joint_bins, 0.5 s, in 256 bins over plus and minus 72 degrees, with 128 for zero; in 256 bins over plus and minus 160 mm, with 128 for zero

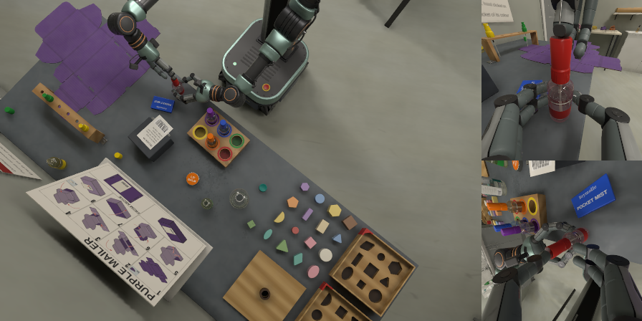R joints 35 -5 63 34 -96 96, 594 -54 129, -2 62 -79, 1 -79 -62, 34, tips 0 -26 145, 12 25 146, -12 25 147. L joints 23 -6 49 73 -62 -14, 591 -24 55, 34 -89 -32, -94 -34 -3, 31, tips 0 22 143, 12 -26 147, -12 -26 147. Torso joints 843. Base. Camera 838 470 1303, -13 -10 -99, -62 78 0

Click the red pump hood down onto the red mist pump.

128 129 123 129 132 125 50 128 128 128 128 128 128 128 128 128 128 128 127 128 128 128 32 128 128 128 128 128 128 128 128 128 128 128 128 128
